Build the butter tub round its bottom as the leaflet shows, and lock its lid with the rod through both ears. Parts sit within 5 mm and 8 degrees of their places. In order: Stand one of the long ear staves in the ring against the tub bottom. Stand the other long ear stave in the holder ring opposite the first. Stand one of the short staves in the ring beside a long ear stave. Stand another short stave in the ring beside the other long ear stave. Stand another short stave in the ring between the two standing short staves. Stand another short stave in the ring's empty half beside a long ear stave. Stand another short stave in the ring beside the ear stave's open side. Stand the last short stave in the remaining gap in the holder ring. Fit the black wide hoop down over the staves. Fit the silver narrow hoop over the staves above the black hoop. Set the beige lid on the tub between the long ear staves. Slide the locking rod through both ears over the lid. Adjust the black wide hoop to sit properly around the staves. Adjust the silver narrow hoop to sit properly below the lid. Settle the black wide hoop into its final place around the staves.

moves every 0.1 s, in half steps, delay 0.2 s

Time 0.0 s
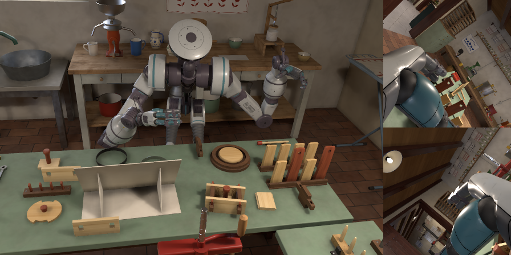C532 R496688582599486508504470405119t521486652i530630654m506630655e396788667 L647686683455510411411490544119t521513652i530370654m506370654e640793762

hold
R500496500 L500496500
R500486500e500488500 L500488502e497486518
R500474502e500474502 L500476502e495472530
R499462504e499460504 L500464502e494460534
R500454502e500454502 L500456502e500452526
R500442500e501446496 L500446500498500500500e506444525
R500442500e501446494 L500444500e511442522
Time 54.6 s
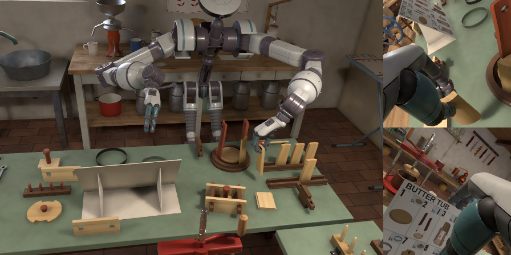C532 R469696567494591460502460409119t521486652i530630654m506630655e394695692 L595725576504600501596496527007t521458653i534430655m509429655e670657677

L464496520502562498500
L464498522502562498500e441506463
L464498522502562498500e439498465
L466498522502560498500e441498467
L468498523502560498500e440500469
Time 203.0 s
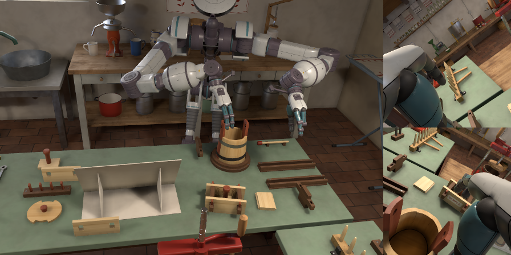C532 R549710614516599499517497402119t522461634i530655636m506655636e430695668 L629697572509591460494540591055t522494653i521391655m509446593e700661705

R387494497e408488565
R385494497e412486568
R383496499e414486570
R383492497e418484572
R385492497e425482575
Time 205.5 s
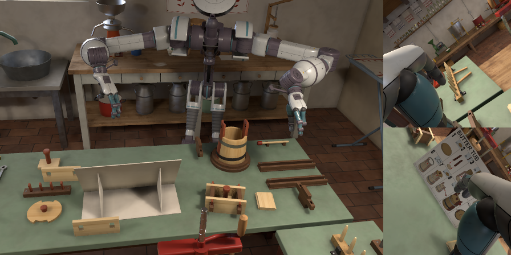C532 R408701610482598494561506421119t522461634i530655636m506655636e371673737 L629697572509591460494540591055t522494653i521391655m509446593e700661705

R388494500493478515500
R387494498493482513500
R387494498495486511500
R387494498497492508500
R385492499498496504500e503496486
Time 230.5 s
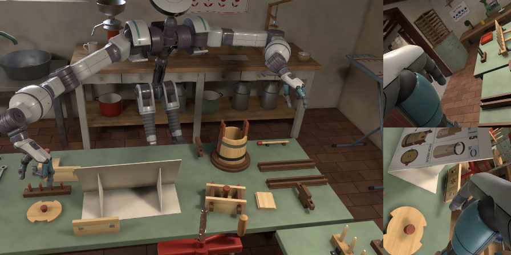C532 R360729508484594470598510481063t521501653i521614655m508554593e355679635 L645697632528591470449540576055t522494653i521391655m509446593e641661782

R500540500t500505500i500494500
R500540500t500505500i500495500
R500540500500498500500t500504500i500495500
R500538500t500504500i500495500
R501538498t500504500i500495500
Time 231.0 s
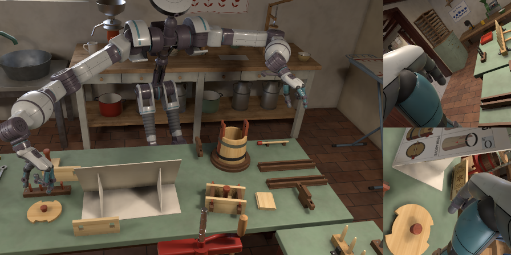C532 R360739508484594470598510481051t522508653i522606654m508554593e356682634 L646697632528591470449540576055t522494653i521391655m509446593e641661782

R503540499t500504500i500495500
R503540499t500505500i500495500
R500540500t500506500i500495500
R500538500i500495500
R500536500t500504500
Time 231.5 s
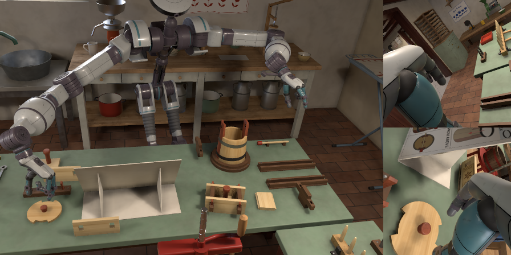C532 R360750507484594470598510482041t522515653i522597655m508554593e360687633 L646697632528591470449540576055t522494653i521391655m509446593e641661782

R500522500t500504500
R500508500t500504500
Ri500496500m500500499
Rt500507499i501490499m500500497
Rt500499500i500499500m500500501
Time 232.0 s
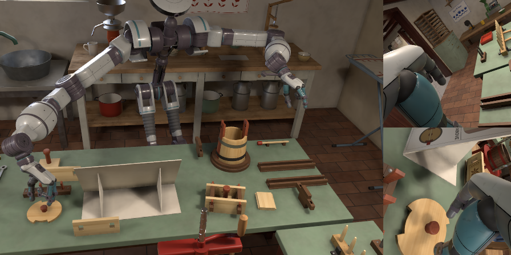C532 R361756507485594470598510482033t522521653i522594655m508554593e362689633 L646697632528591470449540576055t522494653i521391655m509446593e641661782

R503510499t500499500i500503500m500500501
R506526501t500498500
R508538502
R506540501
R503536499
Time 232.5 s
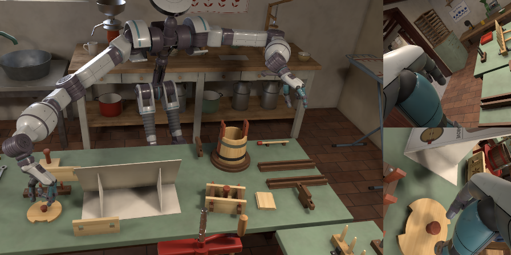C532 R361758507484594469598510482031t521523653i522592654m508554593e362689633 L646697632528591470449540576055t522494653i521391655m509446593e641661782

R500532500
R499524502t500503500i500497500
Rt500505500i500496500
R499510502i500496500
Rt500504500
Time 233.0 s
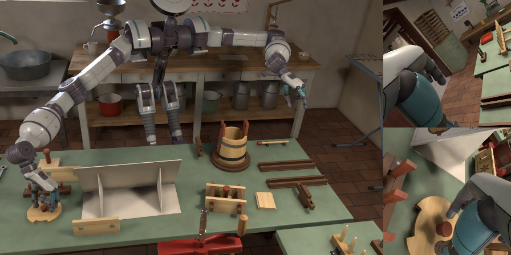C532 R362766507485594469598510482029t522523653i522592654m508554593e366693632 L646697632528591470449540576055t522494653i521391655m509446593e641661782

Rt500503500i501496500
hold
Rt499503500i500496500
hold
Rt500503500i501496500
Rt500503500i501495500
Rt500498500
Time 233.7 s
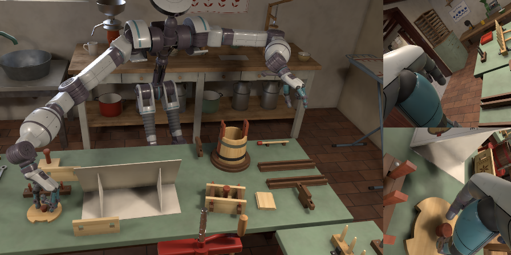C532 R362766508485594469598509482021t521531653i522590655m508554593e365693632 L646697632528591470449540576055t522494653i521391655m509446593e641661782

hold
R496510500i501494500
Ri501494500
Ri501494500
Ri501493500
Ri501493500
Rt500499500i501493499
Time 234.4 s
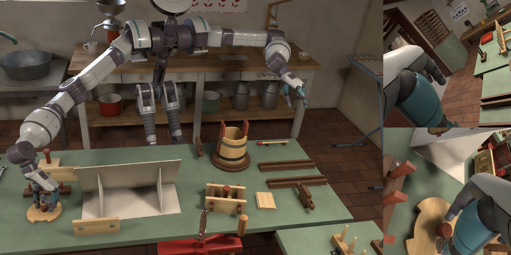C532 R362766508486594469598509482020t521529653i522585655m508554593e366693632 L646697632528591470449540576055t522494653i521391655m509446593e641661782

Ri501492499
Ri501492499
hold
Ri501494500
Ri501494500
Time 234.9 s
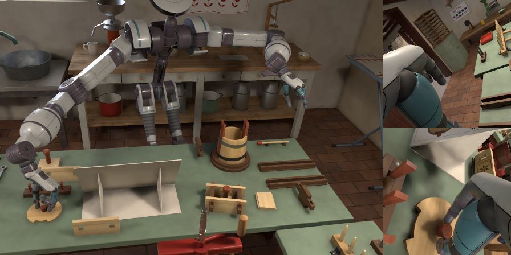C532 R362766507485594469598509482018t521528653i523578655m508554593e366693632 L646697632528591470449540576055t522494653i521391655m509446593e641661782

Rt501510498i501491497m500500499
Rt502521496i503482493m500500496
Rt503530492i505475489
Rm500500496
Rt503529492i504474489m500500496
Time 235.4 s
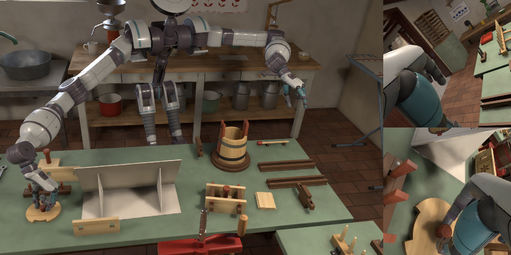C532 R362766508485594469598510482013t521530653i524572654m509554590e366693632 L646697632528591470449540576055t522494653i521391655m509446593e641661782

Rm500500496
Rm500500496
hold
R499506502m500500496
R499486502
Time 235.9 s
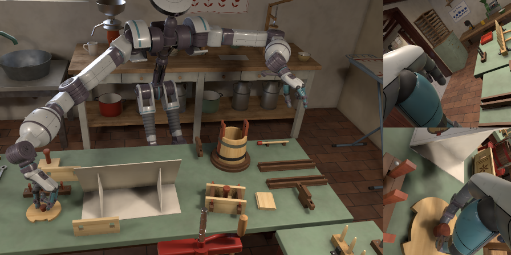C532 R362765507485594469598509481012t523531653i530571654m509554584e365693632 L646697632528591470449540576055t522494653i521391655m509446593e641661782

R499458502t502530491m500500496e475478506
R498424504
R498400508t508525493i497477490m500501498
R501390516t510528491i497474488
R505388522501498498500t511528491
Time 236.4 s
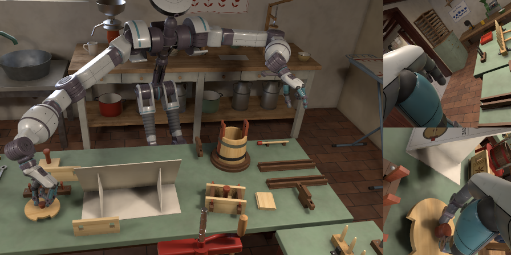C532 R362756508484594469598510482010t517533653i532572655m509554580e358688635 L645697632528591470449540576055t522494653i521391655m509446593e641661782

R512400541501494498500
R524412559501488498500
R532430579501484498500e422466565
R539440588501482498500t510527491i496473487e425460569
R543450594501482498500e430456567
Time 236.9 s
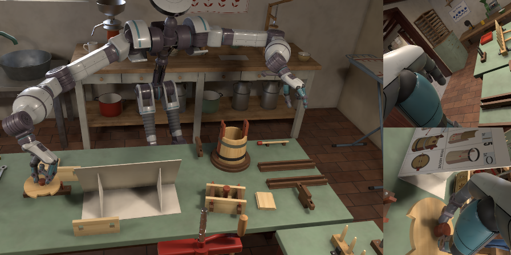C532 R364733516485594469598511485010t520533653i533572655m509555579e346681643 L646697632528591470449540576055t522494653i521391655m509446593e641661782

R551454591501480498500t511528491
R559458586503478497500i500474488
R571462581503476497500
R579468573503474497500
R588472567503474499500t507529491i489472486
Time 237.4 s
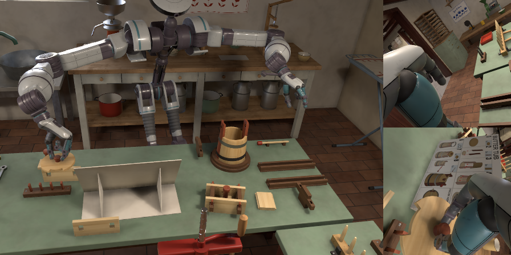C532 R376719538490594466599511501012t527532653i530572655m509555579e329671659 L645697632528591470449540576055t522494653i521391655m509446593e641661782

R595478557503472499500t511528491i488472486
R604484547501472498500
R607488540502472496500t511529491i499473488e521520472
R608490538503472497500t504529491i503476490e526522468
R608490538503472499500t499529491
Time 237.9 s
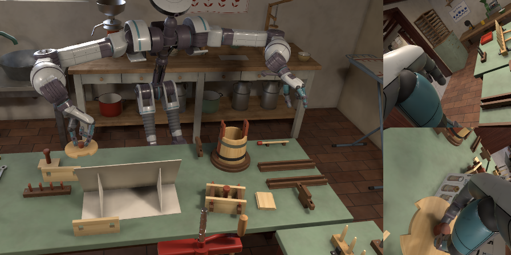C532 R401712555498594465596511525012t531532653i525572654m509555579e328670660 L646697632528591470449540576055t522494653i521391655m509446593e641661782

R607492540503472499500
R608488538501474498500t496527491i503475489
R606490537500474500500
R608490538500472500500
R608490538501472498500t496527492i504475490e553526452
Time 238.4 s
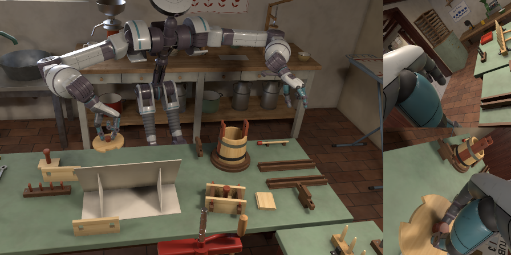C532 R428710565507594466588511547011t532533653i525573655m509555579e337677651 L646697632528591470449540576055t522494653i521391655m509446593e641661782

R606490537503472499500e557524451
R605488539502474501500e563524449
R607490540500474500500e567526449
R607492540500472500500t498527491i505474489e572524449
R608488538501472498500
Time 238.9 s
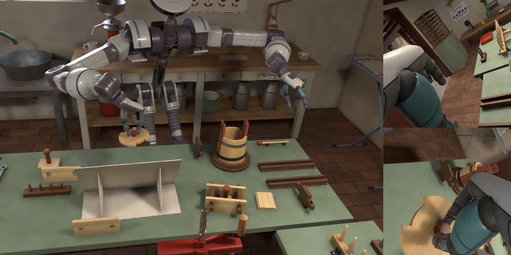C532 R455707576514594469574511567011t529533653i524574655m509555579e352683638 L645697632528591470449540576055t522494653i521391655m509446593e641661782

R608490538503472499500t497527492
R606490537502474501500
R606490537500474500500e589512455
R607490540500474500500i502471488e590506457
R607490540500472500500
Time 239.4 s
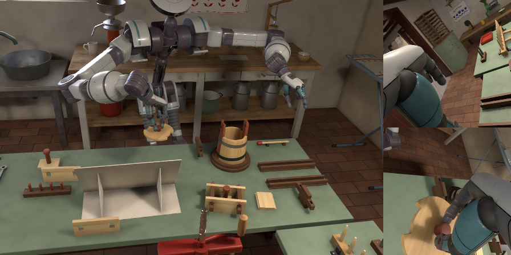C532 R479705584520594474558510581011t524533653i527574655m509555579e368688628 L645697632528591470449540576055t522494653i521391655m509446593e641661782

R608490538500472500500
R608488538500474500500t506527491i498472487
R608490538500474500500
R606490537498474499500t510527491e604494475
R605490539498474499500t508529491i505475489e604490479
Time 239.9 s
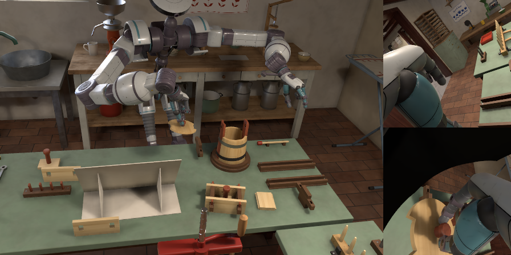C532 R506703595526594479537510592010t518533653i531572655m509555579e393690619 L645697632528591470449540576055t522494653i521391655m509446593e641661782

R605488539500474500500e607488483
R608492538500478500500e611490489
R610494535500484500500t502528491e608490494
R610496535498490499500e604490499
R610500535e599490504
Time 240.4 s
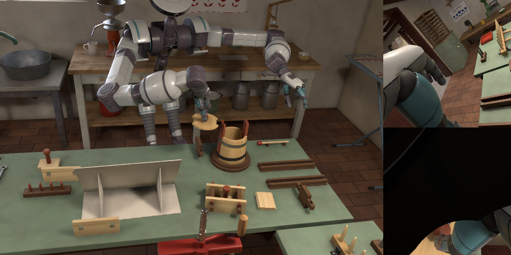C532 R536700605530594485515511598012t525532653i527573655m509555579e426687614 L645697632528591470449540576055t522494653i521391655m509446593e641661782

R610500535499498497500e598490507
R605500530e590490510
R583512525e572496511
R556522517e546504510
R525518507
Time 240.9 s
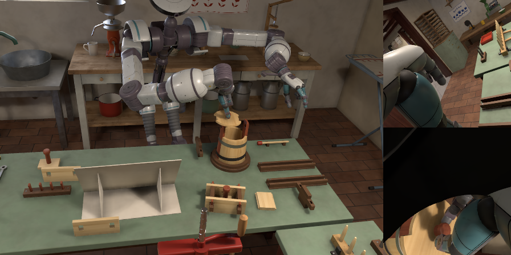C532 R563700614531594487511510599012t525532653i527573655m509555579e450685616 L646697632528591471449540576055t522494653i521391655m509446593e641661782

R506508501
hold
hold
hold
R500502504500494496500t501528492i502474489
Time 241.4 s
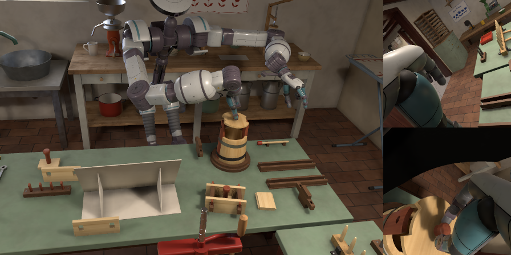C532 R568703615531594486511511599012t525532653i527573655m509555579e452686616 L645697632528591470449540576055t522494653i521391655m509446593e641661782

R498504508501490494500
R498506508501490494500
R498502505501492494500
R498502504500494496500
hold
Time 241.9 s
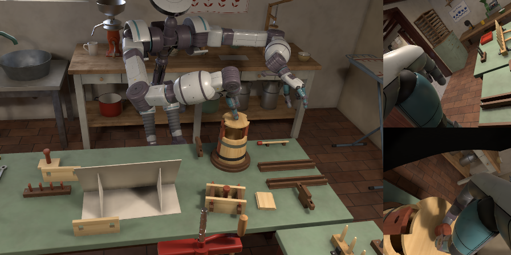C532 R568704616535593488506510599012t524532653i524573655m509555579e451688617 L645697632528591470449540576055t522494653i521391655m509446593e641661782

hold
hold
R499500502499498502500
R499502502495496506500
R501506503494496508500
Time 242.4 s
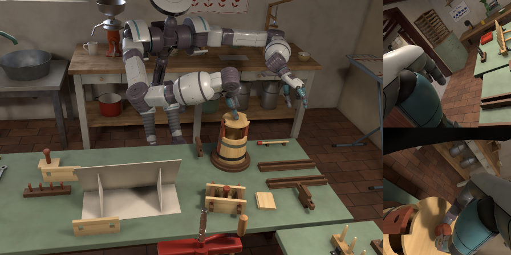C532 R568704617537592489504510599012t524532653i524573655m509555579e451688617 L646697632528591470449540576055t522494653i521391655m509446593e641661782

R502508501t501528491
R500512500498498504500
R500512500
R499512502
R499512502
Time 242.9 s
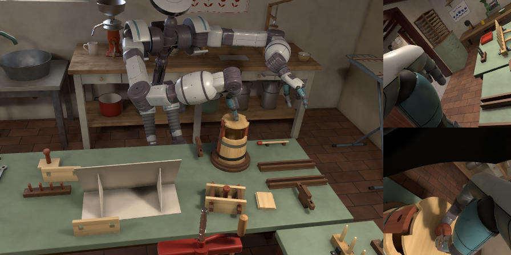C532 R568706617533594487501513599012t523532653i524573655m509555579e453687617 L646697632528591470449540576055t522494653i521391655m509446593e641661782

R500508500499498502500
hold
Rt501528491
hold
hold
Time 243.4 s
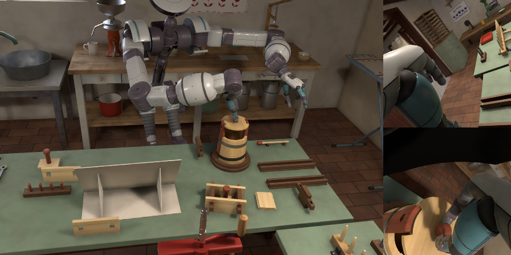C532 R568708617532594487500514599012t523532653i524573655m509555579e453688617 L646697632528591470449540576055t522494653i521391655m509446593e641661782

R500518500
R500538500501502498500
R500552500503502499500
R500550500t500528491e489524504
R500546500502502501500e492518503
R499544502
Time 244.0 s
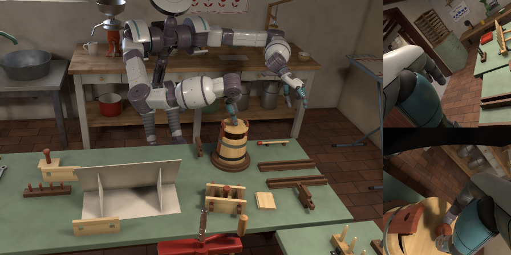C532 R568715617533594488501513599012t523532653i524573655m509555579e452692618 L645697632528591470449540576055t522494653i521391655m509446593e641661782

R499532502
R500522500
Rt500528491i505473488
hold
hold
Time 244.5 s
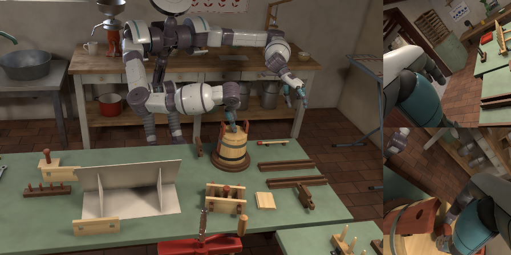C532 R568724617532594488502512599012t522532653i524573655m509555579e451696619 L645697632528591470449540576055t522494653i521391655m509446593e641661782

R502504501
hold
R500500500
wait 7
Rt499520494i503481493
Rt500506499i501494499
Rt500499500i500501500
hold
Ri500501500
Rt500500499i500501500
Rt500497500i500504500
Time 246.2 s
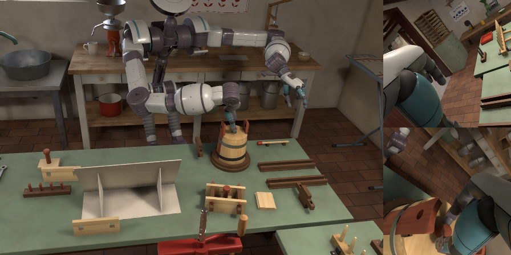C532 R568724617532594488502512599015t522529653i524574655m509555579e451696619 L646697632528591470449540576055t522494653i521391655m509446593e641661782

Rt500494500i499511500m500498504
Rt499491500i497518499m500497505
Rt499495500i497520499m500499509
Rt499499500i497517499m500500508
Rt500502501m500501507
Rt500503500i499506500m500501505
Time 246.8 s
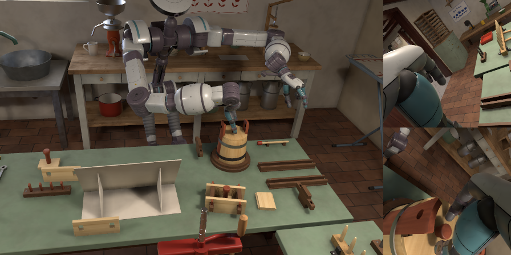C532 R568724617532594488502512599029t522522653i522589654m509553584e451696619 L645697632528591470449540576055t522494653i521391655m509446593e641661782

Rt500503500i499502501
Ri500500501
Ri500499501
Ri500498501
Ri500497501
Ri500496501
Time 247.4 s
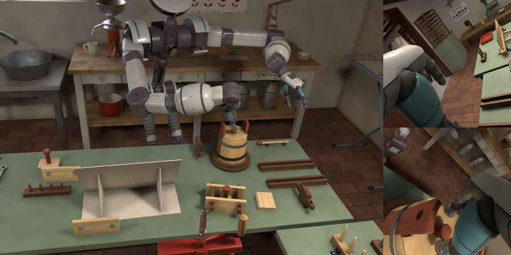C532 R568723617532594488502512599029t521525653i521596655m509554592e451696619 L645697632528591470449540576055t522494653i521391655m509446593e641661782

Ri500495500
hold
Ri501495500
R501498498i501495500
R501478498
R501456498
R502436501500502500500i500500499
R504432506503506499500i500501499
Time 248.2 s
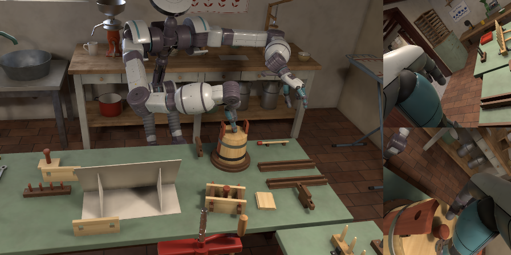C532 R568719617532594488502512599026t521526653i522589655m509554592e451694618 L646697632528591470449540576055t522494653i521391655m509446593e641661782

R512438523508520497500i499502500
R517454539512536497500e488500497
R522476552518548495500e478520501
R524492557520554494500e472534505
R525504560523556493500
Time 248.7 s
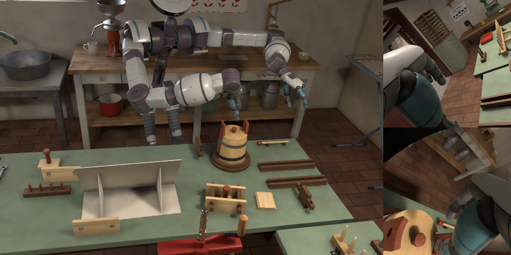C532 R571706624531594488524505597027t521526653i522591655m509554592e450692617 L646697632528591470449540576055t522494653i521391655m509446593e641661782

R527508556523556493500
R529512553523554493500
R530514549521554492500
R531520543521556492500
R531522538521556492500
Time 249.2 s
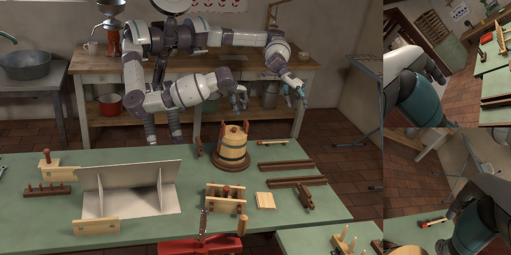C532 R577707636530595491562488578027t521526653i522591655m509554592e446700619 L645697632528591470449540576055t522494653i521391655m509446593e641661782

R532528532521556492500e486542516
R535530529521556492500
R537534526521556492500
R538536524521556492500
R537538519519556491500
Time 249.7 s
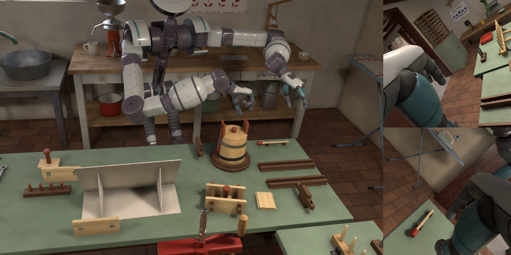C532 R586713645530595494589474536027t521526653i522591655m509554592e443710623 L645697632528591470449540576055t522494653i521391655m509446593e641661782

R538538517519556493500
R538540517519556493500
R540540518520558494500
R540542518520558494500
R538540517519556493500
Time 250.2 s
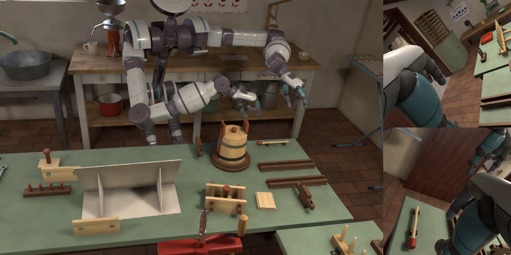C532 R596724650533594498593468481027t521526653i522591655m509554592e451729637 L645697632528591470449540576055t522494653i521391655m509446593e641661782

R536540517518556495500
R536542517518558495500e559552578
R535546514518558495500e559546578
R533552510518558495500e551528561
R530562507520556496500e543508535
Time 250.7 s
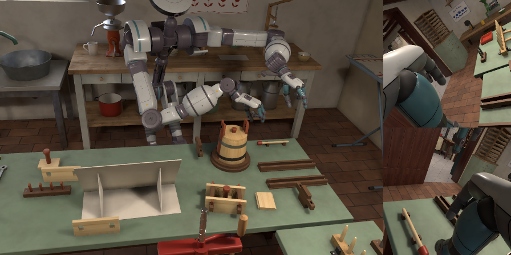C532 R605733653536593499570472435027t521526653i522591655m509554592e465743655 L645697632528591470449540576055t522494653i521391655m509446593e641661782

R526566501520556496500e538490513
R521576492519556498500e535486505
R517576488517554497500e531484503
R510568487514542498500e525484498
R507548490510530498500e519484493
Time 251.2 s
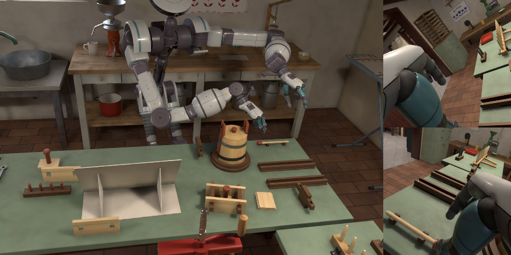C532 R611749653538592498535484408027t521526653i522591655m509554592e473743660 L645697632528591470449540576055t522494653i521391655m509446593e641661782

R502524495504516500500e511488494
Re505494498
R500502500
hold
hold
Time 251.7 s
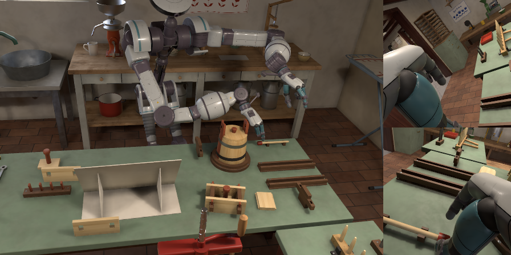C532 R613757652539592497517489402027t521526653i522591655m509554592e477741659 L645697632528591470449540576055t522494653i521391655m509446593e641661782

hold
R499516497e494492484
R498534495e491482472
R498544495e489476466
R501538498e494472469
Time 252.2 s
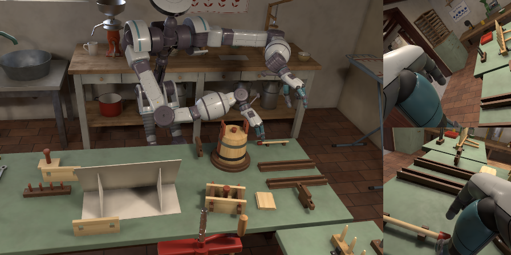C532 R613761651539592497517489402027t521526653i522591655m509554592e476739657 L646697632528591470449540576055t522494653i521391655m509446593e641661782

R501534498e496470470
R499530497t500501500i500497500e497472472
R498518499t500505500i501494500e498482481
Re500494491
Ri501494500
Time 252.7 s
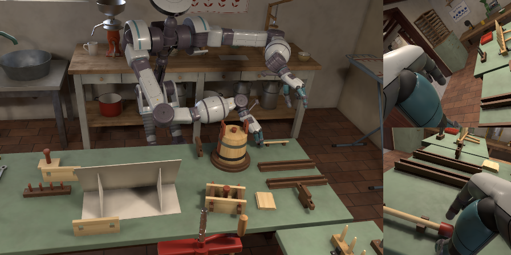C532 R613769651539592496517489402024t522527653i522588655m509554592e475733650 L646697632528591470449540576055t522494653i521391655m509446593e641661782

Rt500504500i501494500
hold
Rt500504500i501494500
Rt500504500i500495500
Rt500504500i500495500
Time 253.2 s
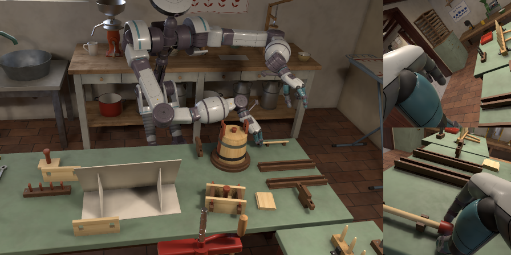C532 R613769651539592497517489402015t522532653i524581655m509554592e475733650 L646697632528591470449540576055t522494653i521391655m509446593e641661782

Rt500504500i500499500
Rt500504500
Rt500506499i501492498
Rt501518495i503478493m500500497
Rt503529489i506467486m500499496
